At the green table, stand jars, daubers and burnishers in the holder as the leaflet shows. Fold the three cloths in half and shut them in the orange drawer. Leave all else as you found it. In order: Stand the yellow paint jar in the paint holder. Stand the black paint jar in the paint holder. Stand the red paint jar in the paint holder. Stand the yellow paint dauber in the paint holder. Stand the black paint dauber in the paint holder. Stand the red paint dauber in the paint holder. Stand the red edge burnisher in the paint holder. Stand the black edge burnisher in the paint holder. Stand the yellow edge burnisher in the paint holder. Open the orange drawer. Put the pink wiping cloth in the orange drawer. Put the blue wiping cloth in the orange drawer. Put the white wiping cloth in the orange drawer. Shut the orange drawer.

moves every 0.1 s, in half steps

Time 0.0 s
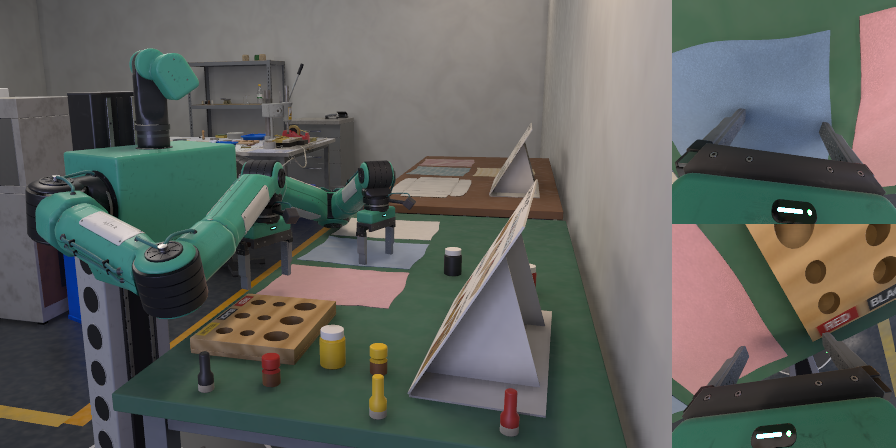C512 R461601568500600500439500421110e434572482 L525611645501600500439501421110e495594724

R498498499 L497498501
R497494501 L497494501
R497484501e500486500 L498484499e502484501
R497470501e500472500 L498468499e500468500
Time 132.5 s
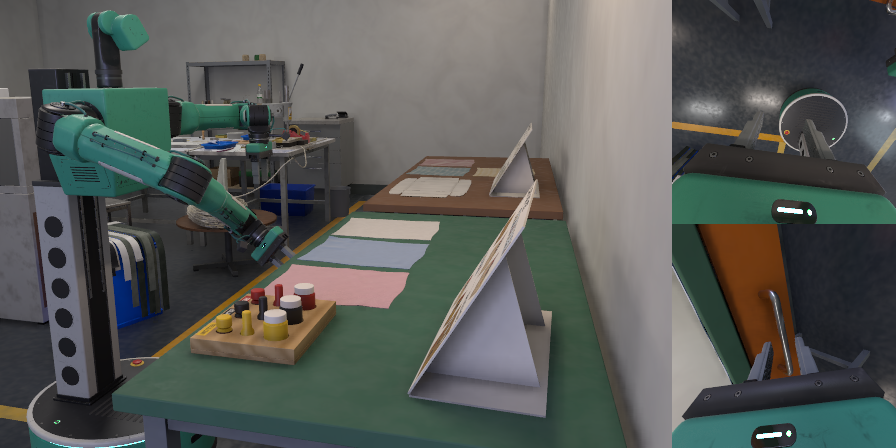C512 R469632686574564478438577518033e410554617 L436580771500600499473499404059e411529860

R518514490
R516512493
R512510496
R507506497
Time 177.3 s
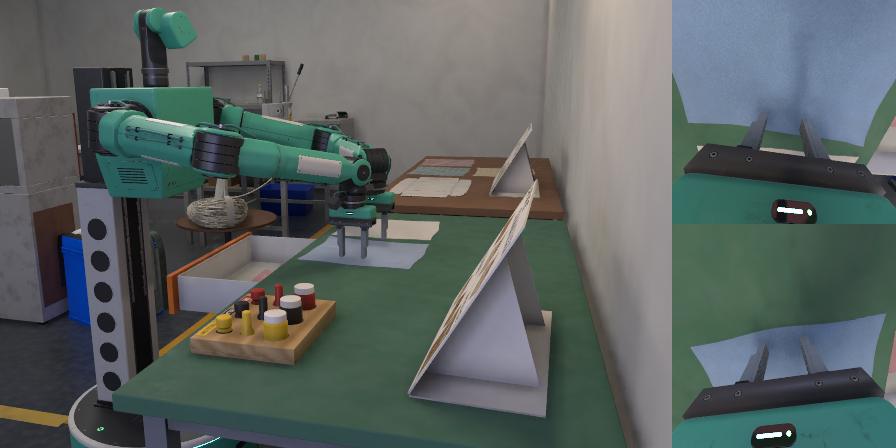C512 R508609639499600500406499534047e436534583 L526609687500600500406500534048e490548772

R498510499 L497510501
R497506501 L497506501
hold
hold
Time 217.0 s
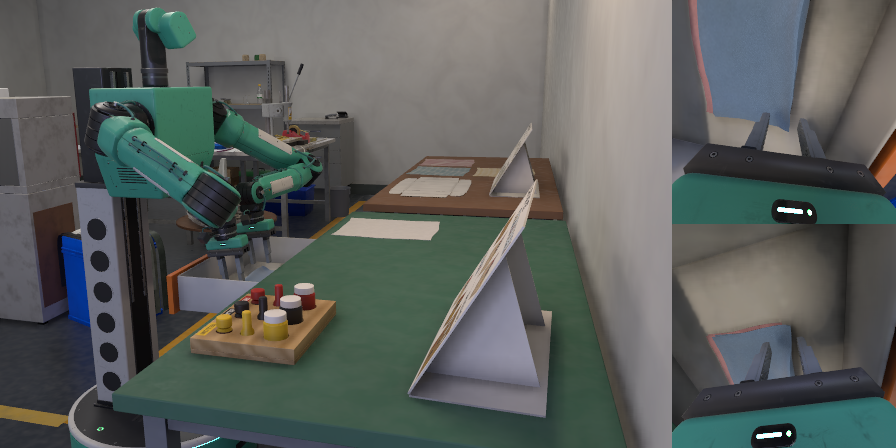C512 R425635674513599496405513528038e431559586 L441635722513599497405513528042e470574807

R508456498502498508500e506464487 L508456498502500508500
R511450497504500509504 L512452496504500509503
R515446495504500509500 L515448495504500509500
R516446493504500509500 L516448493504500509500
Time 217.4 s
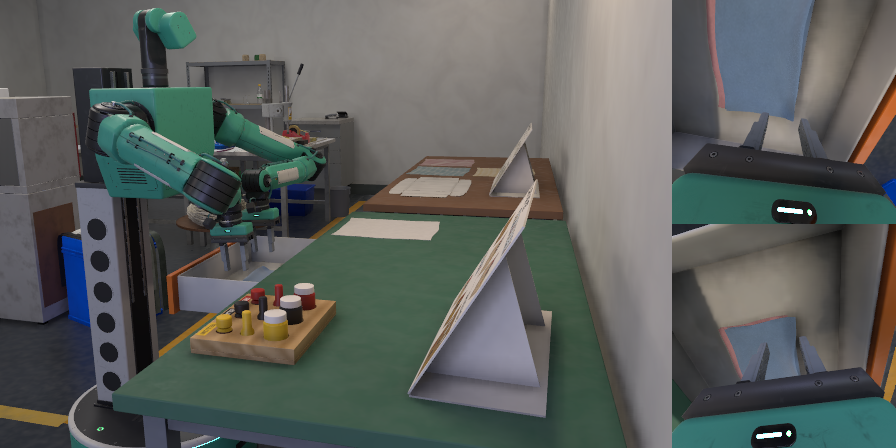C512 R428625673507600498404507528045e432551583 L443625721506600499404506528045e474568807

R515452495502500508500 L515454495504500509500
R512460496502500508503 L512460496503500507503
R508472498 L508472498501500505500
R505482499501500503500 L505482499
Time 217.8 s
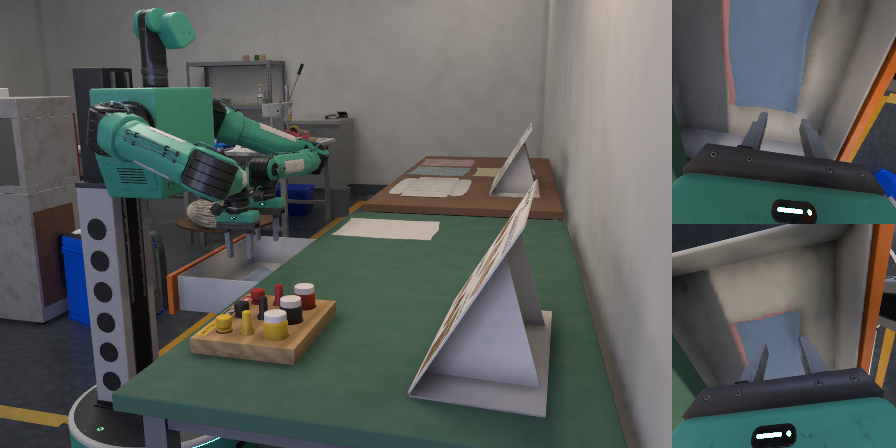C512 R431617672501600500404501528048e432545581 L446617720501600500404501528048e476563806

R502490501 L501490498
R500496500 L498496499
Le504492498
hold
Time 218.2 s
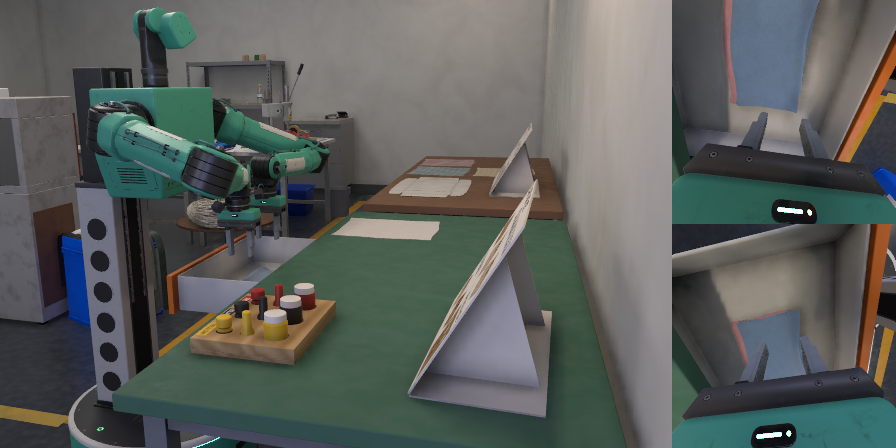C512 R431616672501600500404501528048e432544580 L447616720500600500404500528048e477562806

hold
hold
hold
R504492500 L504492500
R509484501 L511484502
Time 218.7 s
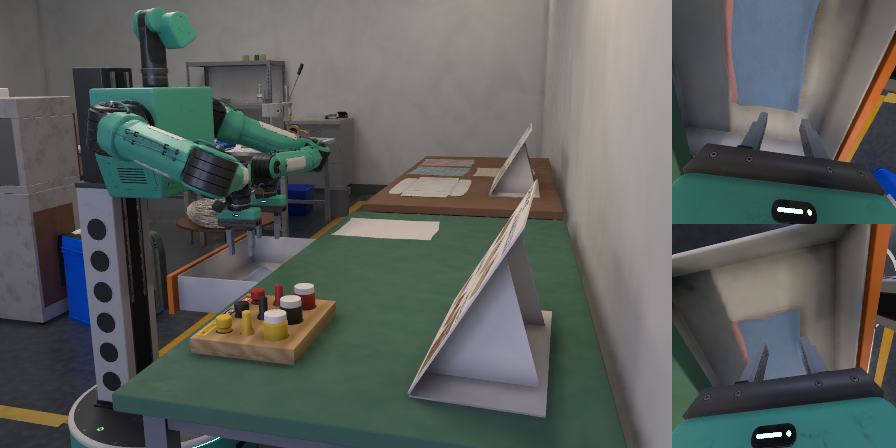C512 R432615672501600500404501528048e432544580 L447615720500600500404500528048e477562806

R520472502 L520472502
R528462503 L528464503
R541454506 L541456506
R550454509e514464508 L552454510
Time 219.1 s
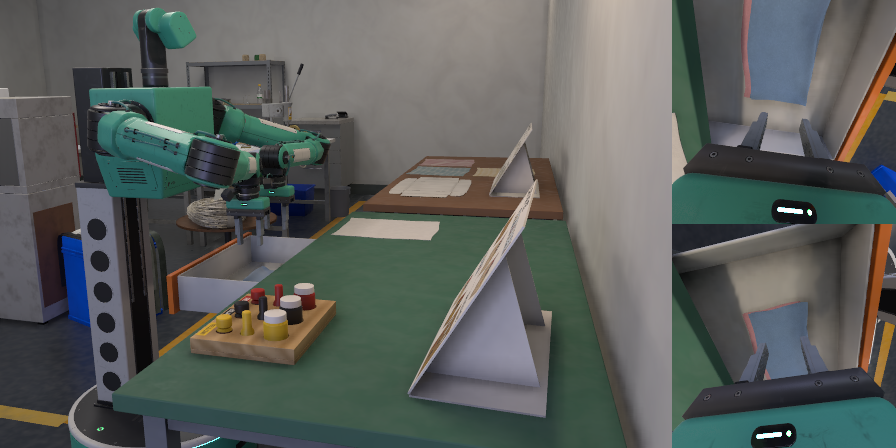C512 R438608673501600500404501528048e433539581 L453608721500600500404500528048e478556809

R565460516e520464517 L563460515
R575468522 L573470523
R585478530 L582478531
R589484535500500500500 L589484535
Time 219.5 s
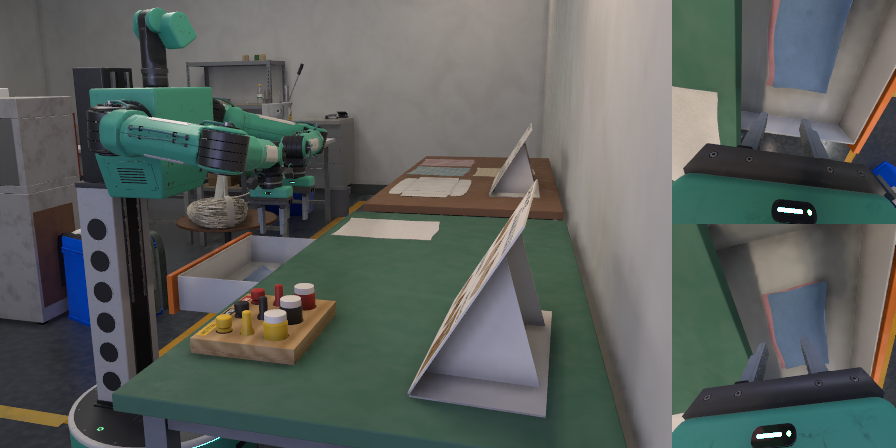C512 R456601678500600500404500528048e438533586 L471601726500600500404500528048e476548817

R592488537 L592488537
R592488537 L592490537
R594488538 L594488538503498499500
R594490538 L594488538
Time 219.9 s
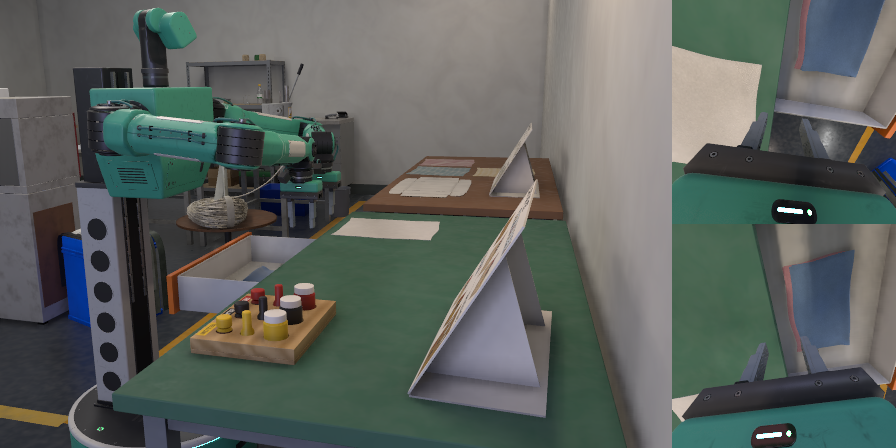C512 R476599687500600500404500528048e445532597 L491599735500600501404499527048e472544824

R592490537 L592490537
R592488537 L590490536
R595488536500498500500 L592488537
R593490535 L592488537e505488496
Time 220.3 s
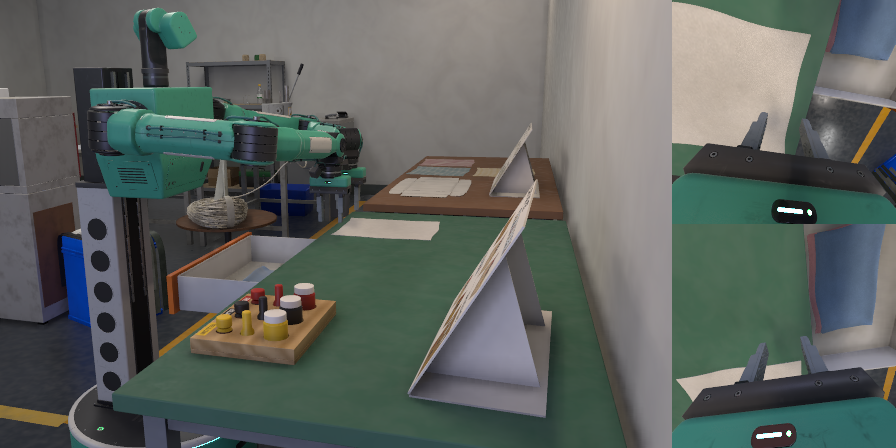C512 R494597694499600500404499527048e452532611 L508598742499600501404499527048e471542826

R593490535 L594488538e509484494
R592490537 L590488536
R587492534 L587488534
R582492531 L582490531
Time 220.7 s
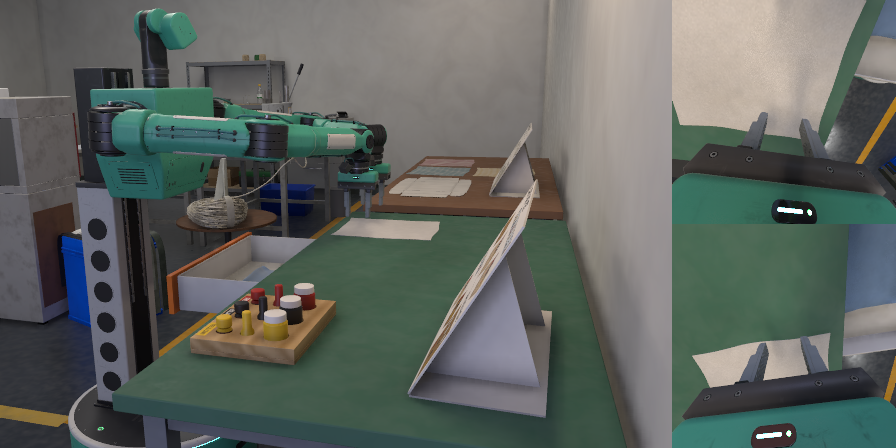C512 R516596703499600500404499527048e456532628 L530596751499600501404499527048e473539824

R573496526 L572494527
R564498522 L564498522
R549502516 L551500517
R537504513 L538500511
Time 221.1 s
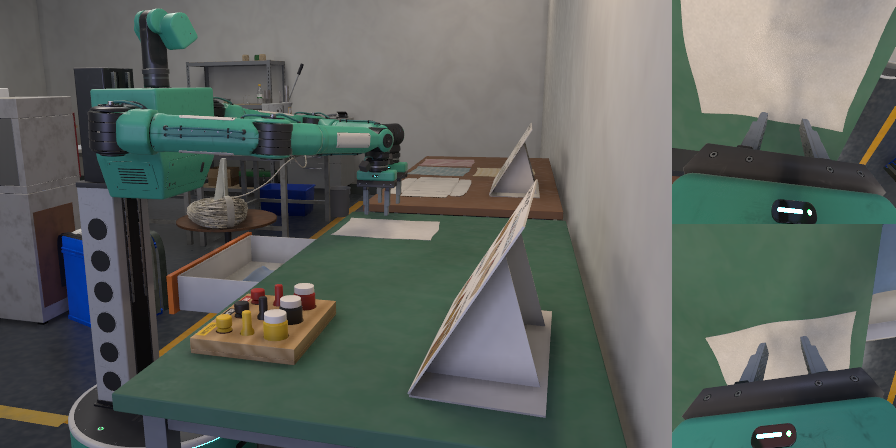C512 R527595707499600500404499527048e458532645 L542596756499600501404499527048e476539820

R524502507 L524500507
R514500504 L513498506
L504498500
L501498498500498500500
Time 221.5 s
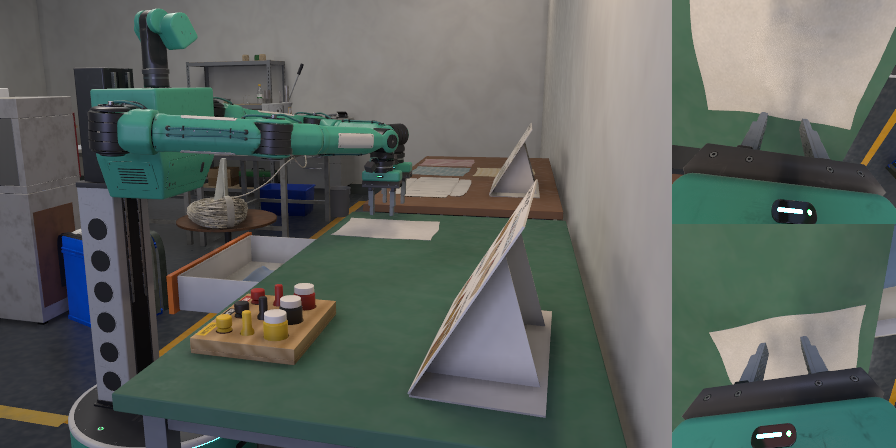C512 R531596708499600500404499527048e458533651 L546596757500600501404500527048e477540819

L498498499
hold
R498498499
hold
hold
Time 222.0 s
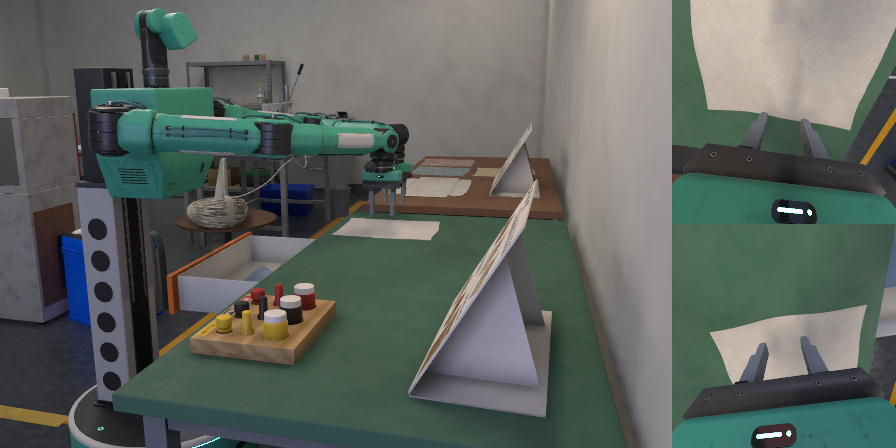C512 R532596708500600500404500527048e458533651 L546596757500600501404499526048e477540819

L497496498
hold
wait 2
R497502498 L497504498
R497508498 L497510498
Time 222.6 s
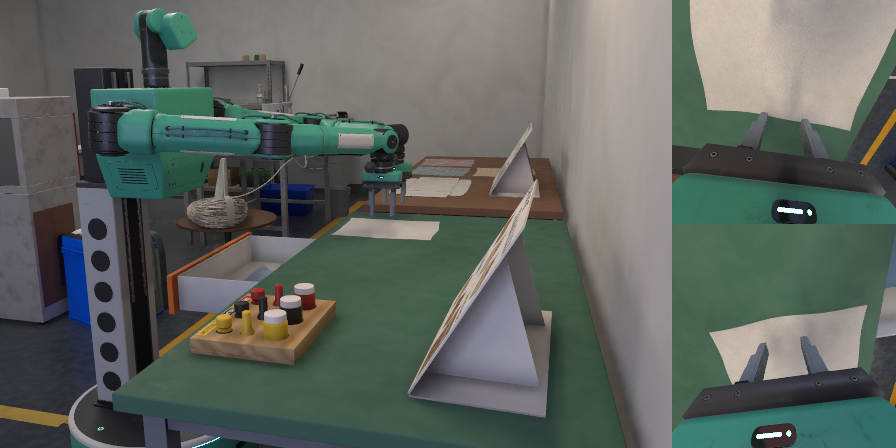C512 R532597708500600500404500527048e458533651 L545597757500600501404499526048e477540819

R494518499 L497520501
R494526499 L499526502498500499500
R492532498 L496532502
R492536498 L496536502
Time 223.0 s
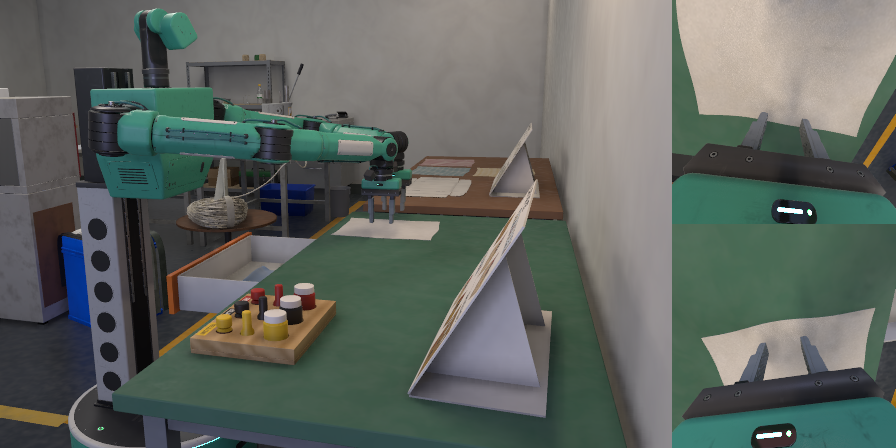C512 R531603708500600500404500527048e457536651 L545603758500600500404500526048e476542819

R494534499 L497536501e501510494
R496530500 L498530499
R494522499 L498522499
R495516497 L496516500
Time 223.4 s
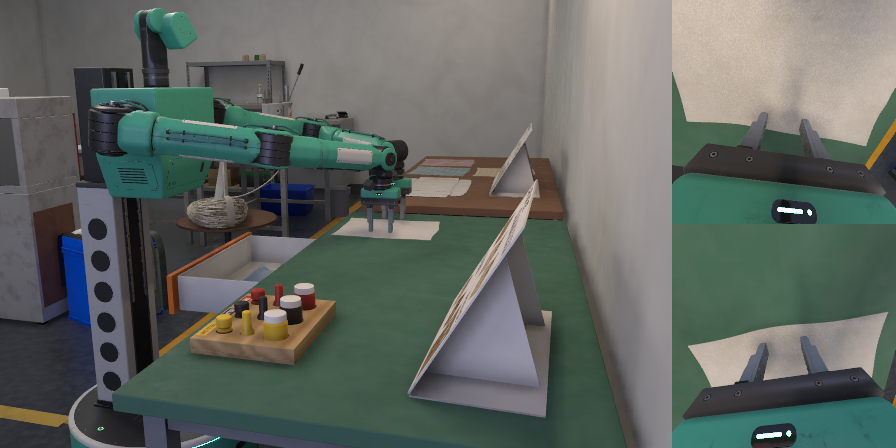C512 R531609708500600500404500527048e457540652 L545609758500600500404500526048e476544818

R498508496501500498500 L496510500
R497504498 L498504499
R497500498
hold
hold
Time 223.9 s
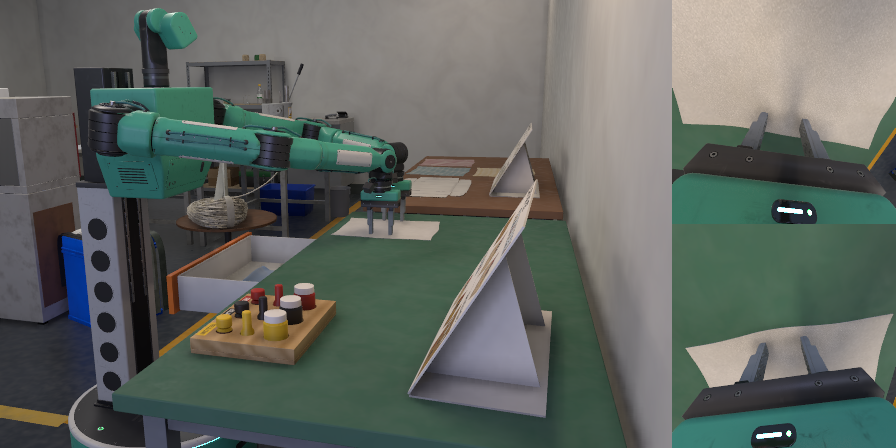C512 R531611708500600500404500527048e457540652 L545611758500600500404500526048e476545818

R497498498
hold
hold
R496498495
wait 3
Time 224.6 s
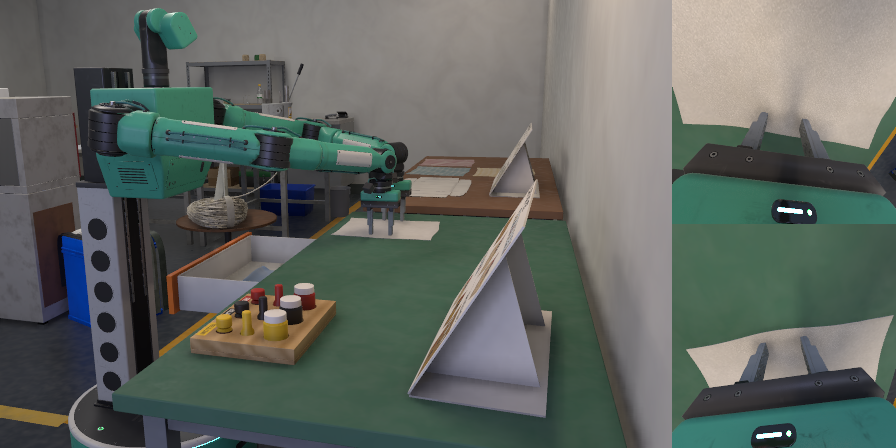C512 R531611708500600500404500527048e457541651 L545611758500600500404500526048e476545818

R497500501 L498502499
R497502501 L497504501
R497504501 L496506500
R496504500 L497504498
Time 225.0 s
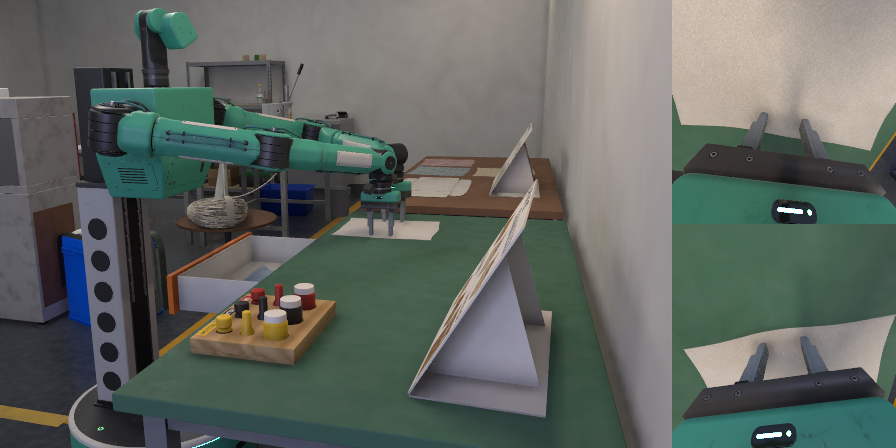C512 R531612708500600500404500527048e457541652 L545612758500600500404500526048e476545818

R496502500 L497504498
R498502499
hold
hold
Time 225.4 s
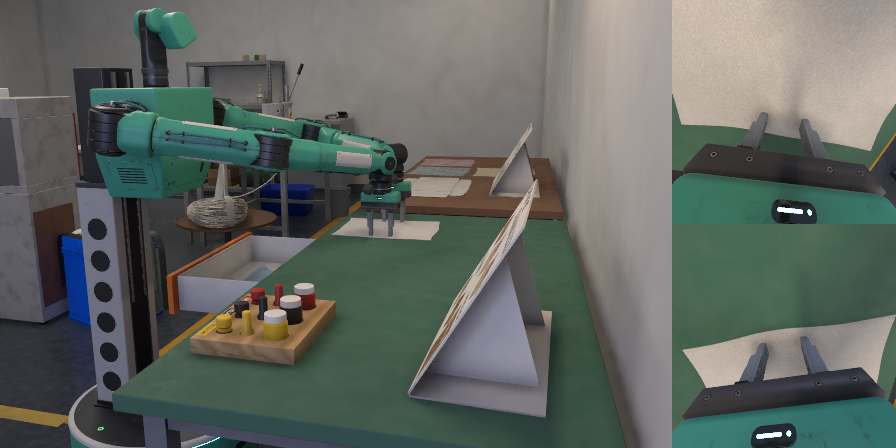C512 R531612708500600500404500527048e457541653 L545612758500600500404500526048e476545818

R497502498500500500494 L497504498500502500494
hold
L496504500499500502494
R498502499500500500494
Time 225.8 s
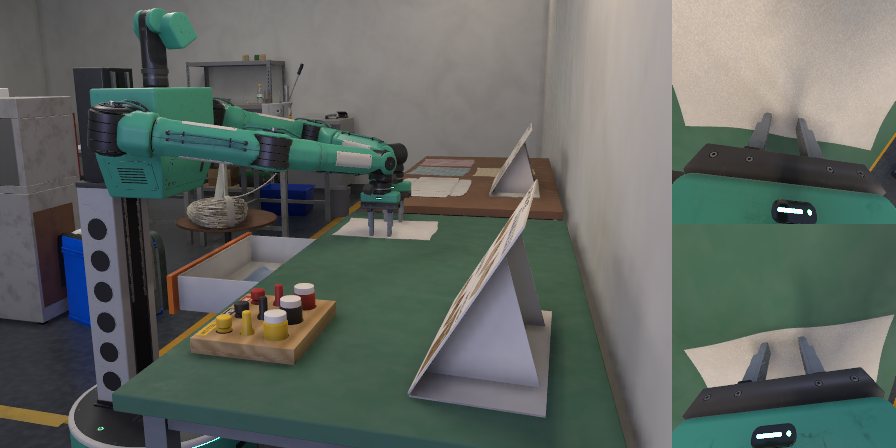C512 R530612708500600500404500527042e457541653 L545612758500600500404500527037e476545818

L498504499500500500495
R498502499501500498495
L496504500500500500497
hold
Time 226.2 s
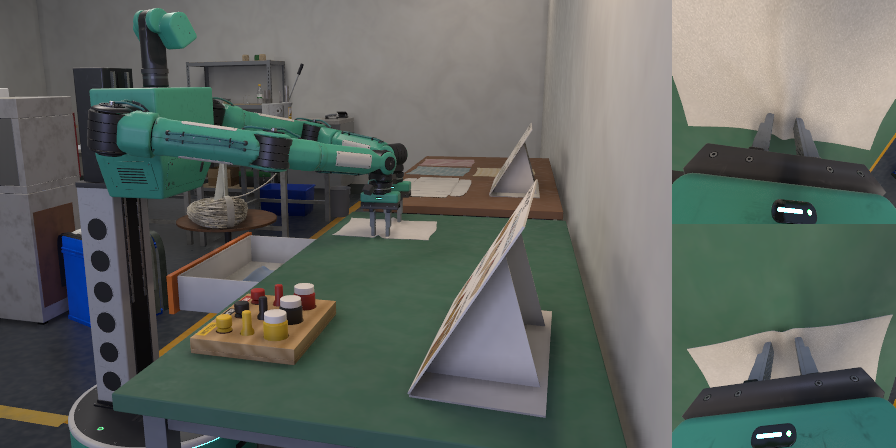C512 R531612708500600500404500527032e457541653 L545612758501600500404501527030e476545818

hold
R497502498500500500494 L498504499500500500494
hold
R498502499500500500497
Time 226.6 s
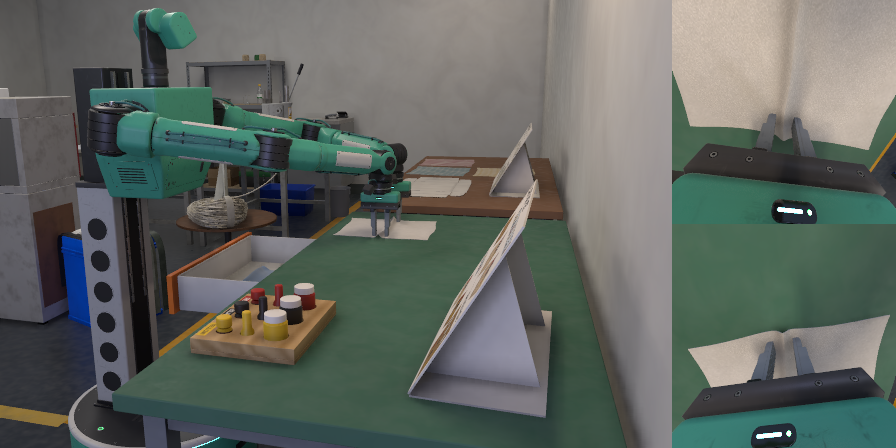C512 R531612708500600500404500527024e457541653 L545612758501600500404501527024e476545818

hold
hold
R498502499500500500494 L497504501500500500494
hold
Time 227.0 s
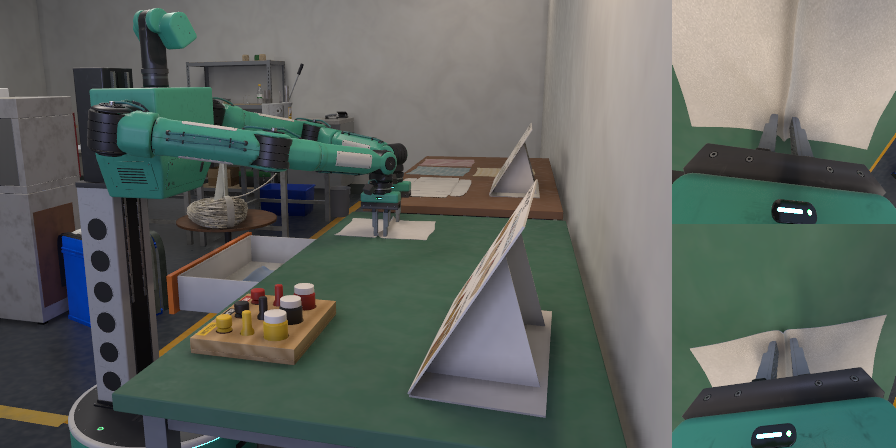C512 R531612708500600500404500527018e457541653 L545612758501600500404501527019e476545818

R497502498501500498497 L498504499500500500497
hold
hold
hold
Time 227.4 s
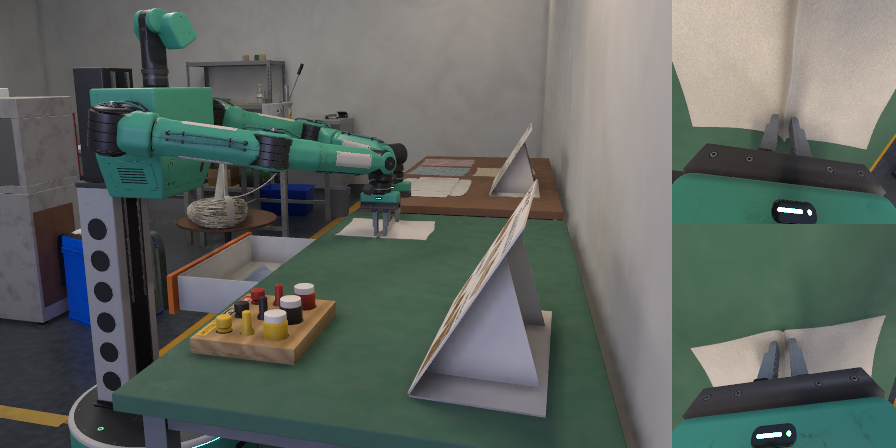C512 R531612708500600500404500527015e457541652 L545612758501600500404501527016e476545818

R498502499500500500495 L497504501500500500494
hold
R498502499500500500497 L497504501499500502497
hold
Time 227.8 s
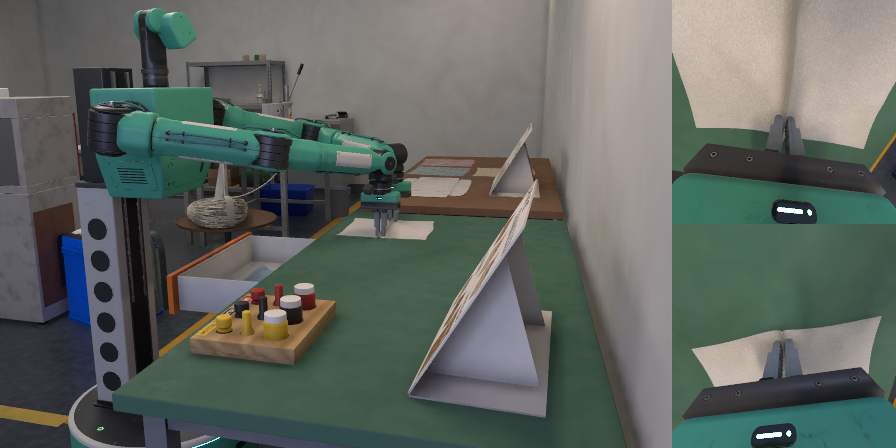C512 R531612708500600500404500527005e457541653 L545612758500600499404500527005e476545818

R497502498500500500503 L497504498500500500504
hold
R497502498500500500497 L496504500500500500497
hold
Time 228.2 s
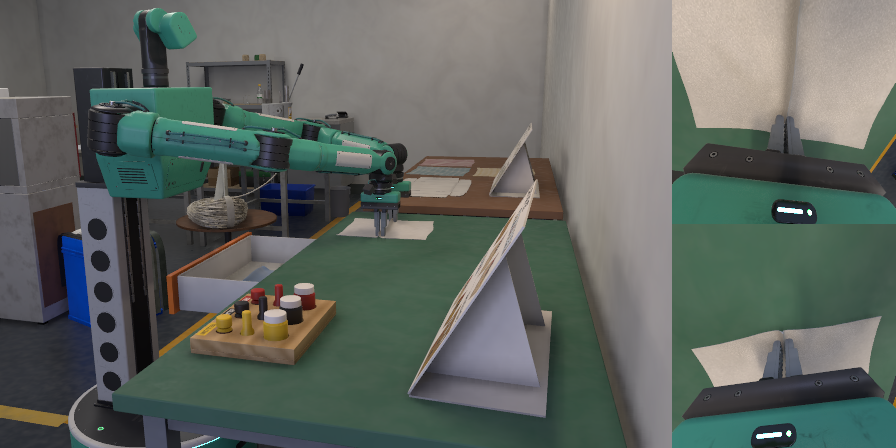C512 R530612708500600500404500526002e457541653 L545612758501600499404501527003e476545818

L497504501502500501497
hold
hold
R498502499500500500497 L498504499500500500504
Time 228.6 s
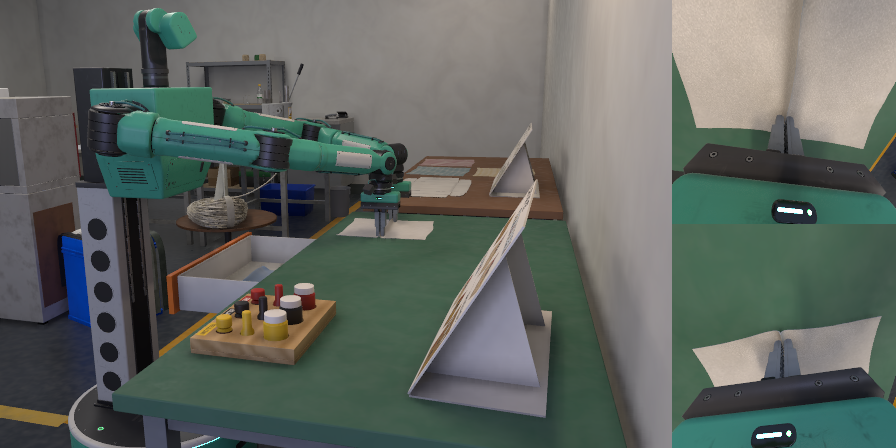C512 R530612708500600500404500526002e457541653 L545612758501600500404501527002e476545818

hold
hold
R498502499501500498504
hold
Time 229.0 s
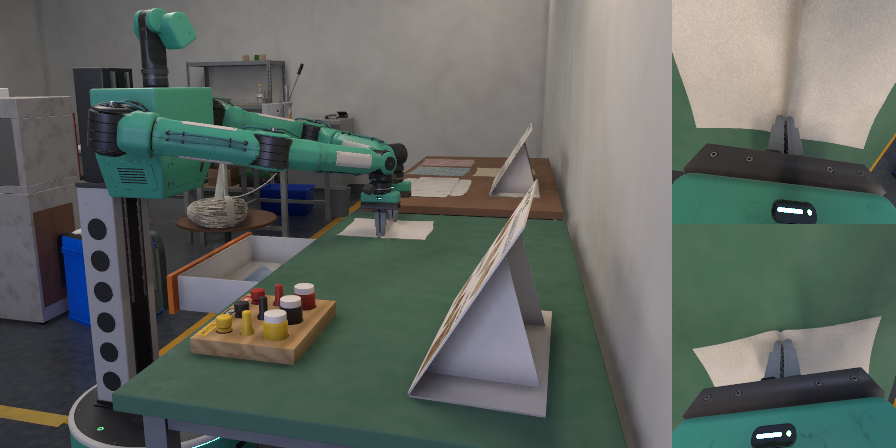C512 R531612708500600500404500526002e457541653 L545612758501600500404501527002e476545818

hold
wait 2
R497498498 L496500500
R497494498 L496496500
R498488499 L498490499
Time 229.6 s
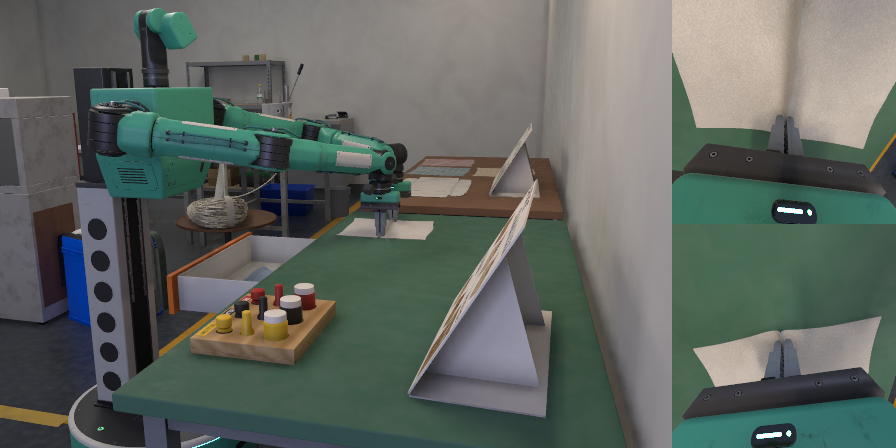C512 R531612708500600500404500526002e457541652 L545612758501600500404501527002e476545818

R497480498 L498480499
R497472498 L496470500
R497466498 L496464500
R496458500 L498458499
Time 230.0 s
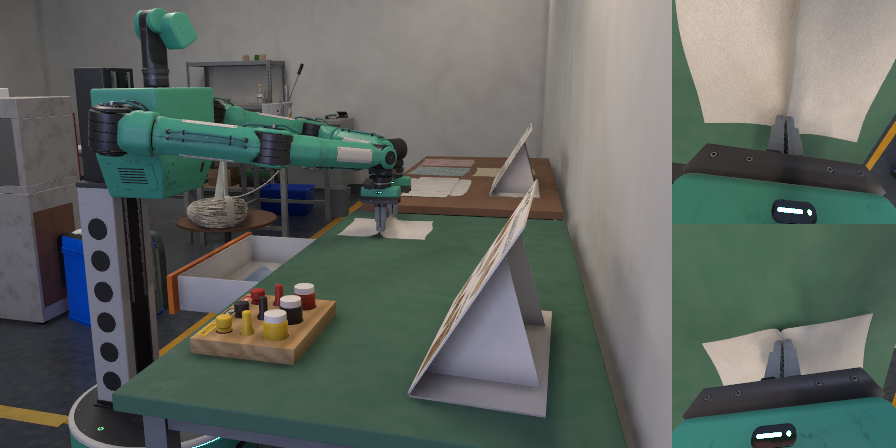C512 R531607708500600500404500526002e457538651 L545607758501600500404501527002e476544819

R497452498 L498452499
R497448498 L498448499
R496444500 L497444501e505474499
R497440498 L497440501
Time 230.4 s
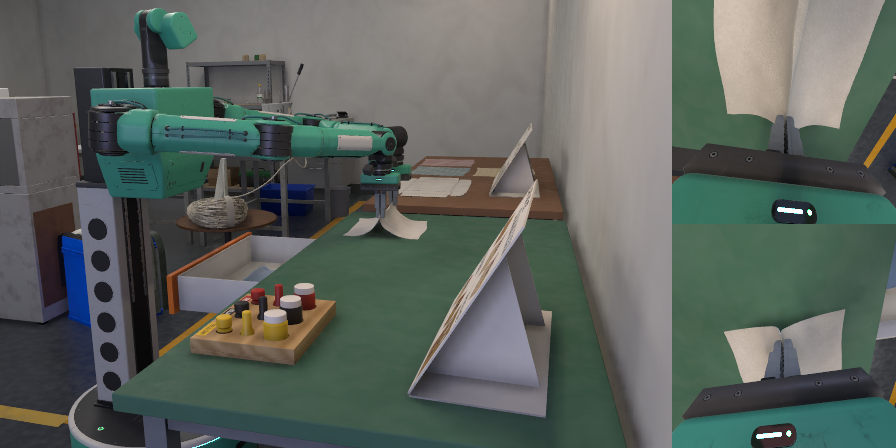C512 R531597708500600500404500526002e458533649 L545596758500600500404501527002e476539820

R498436496 L498436499
R497438498 L498436499
R497438498 L498438499
R497438498 L498438499
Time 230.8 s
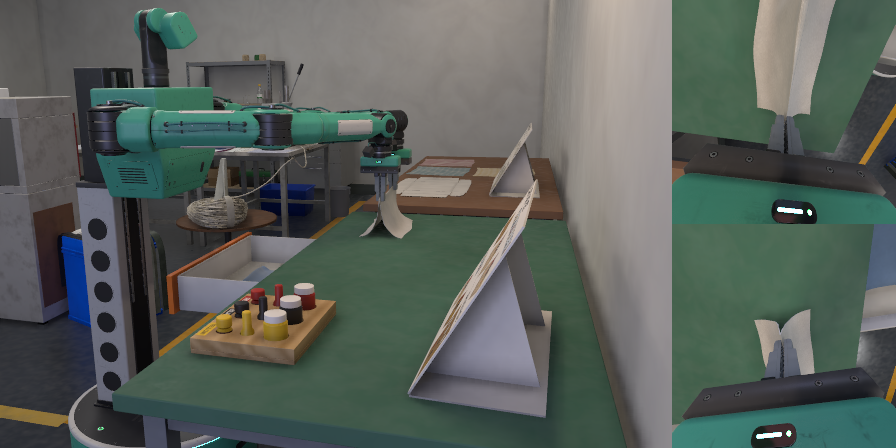C512 R531584708500600500404500526002e458526648 L545584758500600500404501527002e476535820

R495440497 L495440497
R486446492 L488446493
R478454487 L478454487
R466464479 L466464479
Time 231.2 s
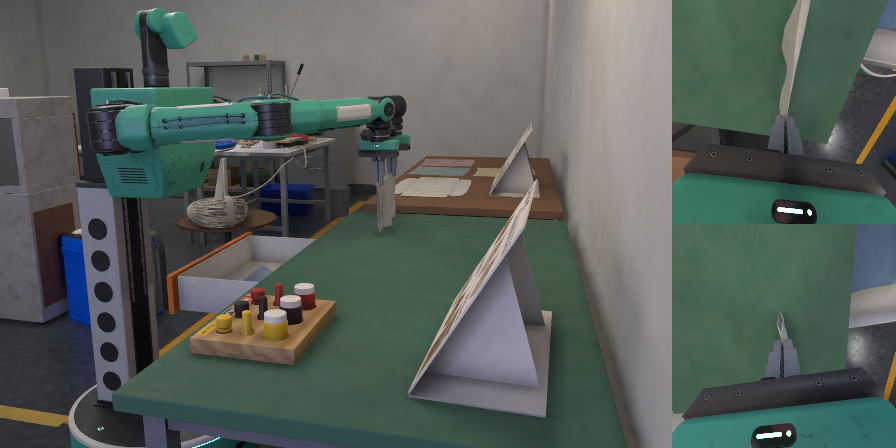C512 R529573707501600500404500526002e458520645 L543573757500600500404501527002e477531820

R455474473 L454474472
R445484464 L443486463
R438492460 L436494459e500498500
R433496457501502503500 L433498457e500498500
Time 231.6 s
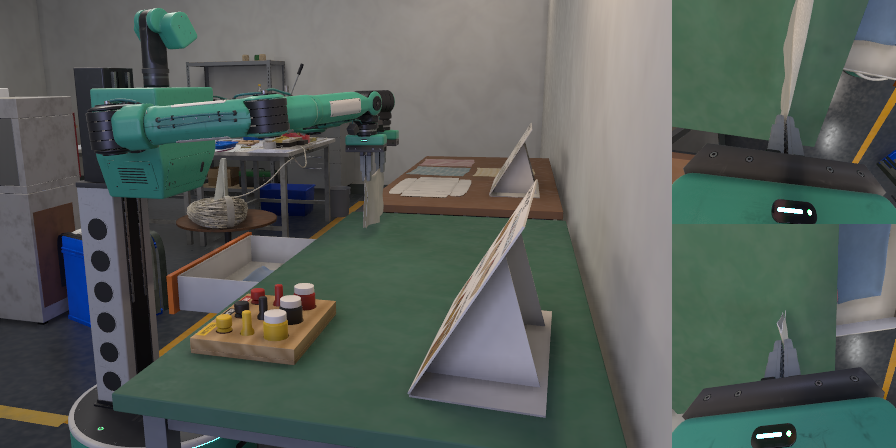C512 R518569700501600500404501526002e456518629 L533569750501600500404501527002e476530821

R430498458 L431498456
R428500457 L429500455
R430500458 L431498456
R430500458 L431498456
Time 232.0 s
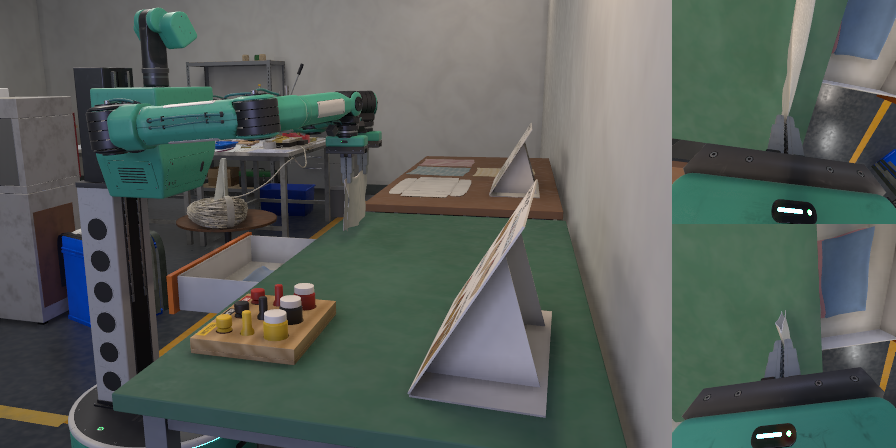C512 R506569692500600500404500527002e452517613 L521570742501600500404501527002e476531821

R430498458 L431498456
R428498457 L429498455
R428500457 L431498456
R430500458 L431498456501502503500e515500474
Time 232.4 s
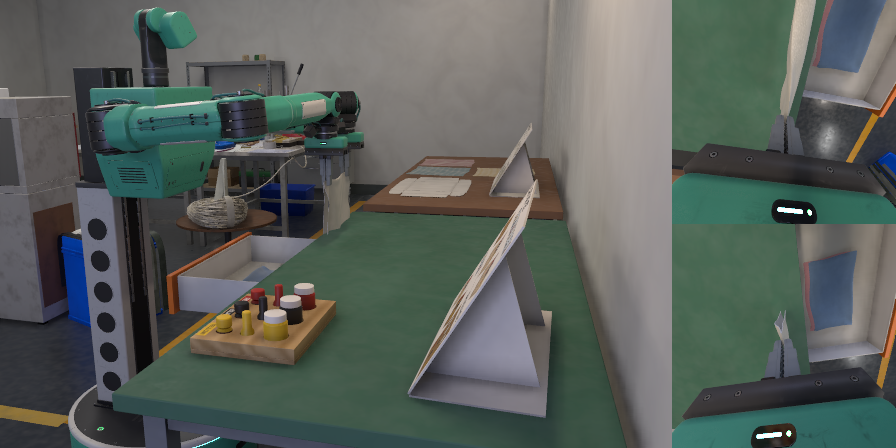C512 R490569682500600500404500527002e446518599 L505570731501600500404501527002e478532818

R433500457500502500500 L431498456e517496473
R433500457 L433498457
R434502458 L434500458
R437504462 L436504459500500500500
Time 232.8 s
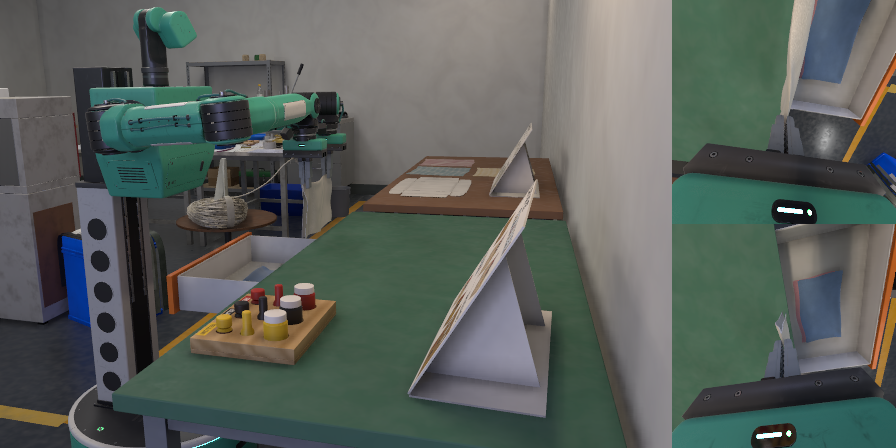C512 R476570674501600500404500528002e439518588 L491570722500600500404500528002e482531812

R442508465 L441508462
R447512468 L448512466
R452518471 L452516471
R462526477 L461524476
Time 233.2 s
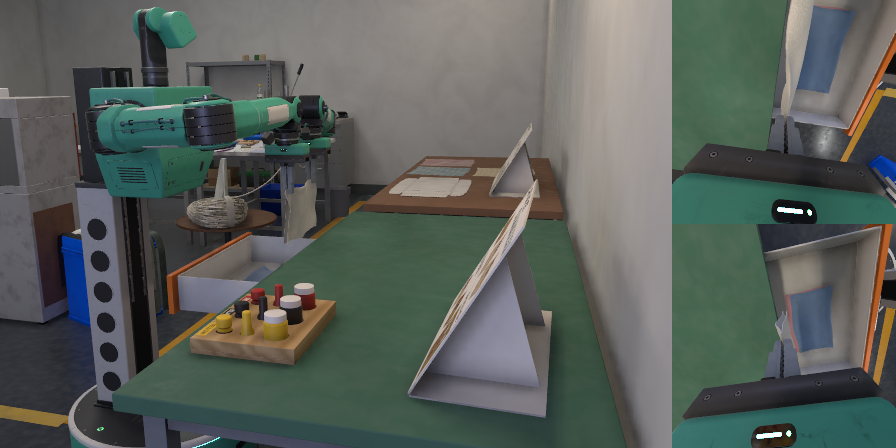C512 R465572667500600500404500528002e433519579 L480572714500600500404500528002e485533805

R471534482 L469532481
R479542488 L478540487
R486548492 L486546492
R492554498 L492554498
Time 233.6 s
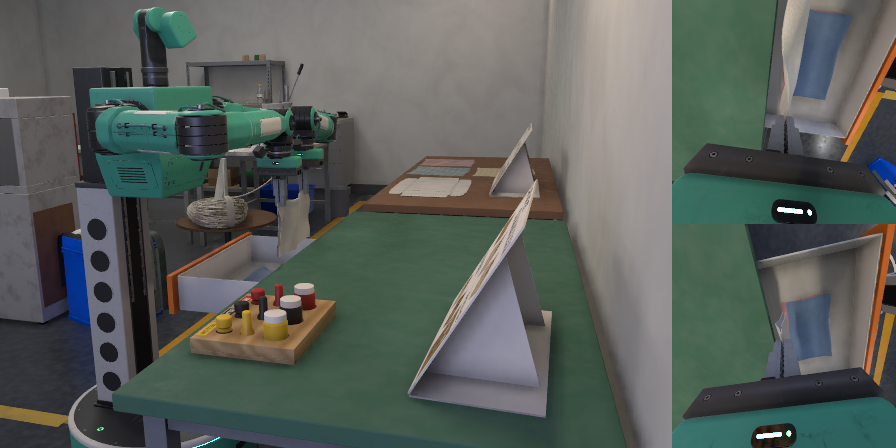C512 R461581664500600500404500528002e430525576 L476581711499600500404499528002e486538802

R496556500 L496558500
R497556501e502526501 L497558501498500499500e494522506
R498554499 L498552499e495522504
R500546500 L498544499e496520500
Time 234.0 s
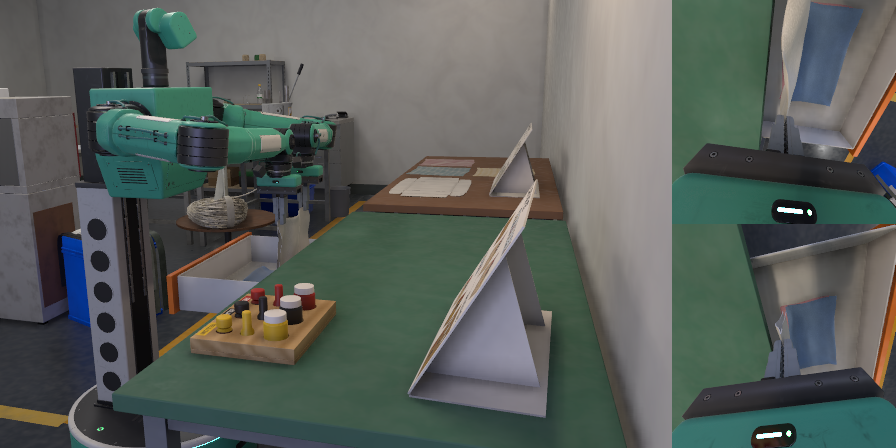C512 R460593664500600500404500528002e430530576 L475593711500600500404500528002e484543802

R497536501 L497536501e495520501
R497524501 L497524501
R497516501 L497516501
R500506500
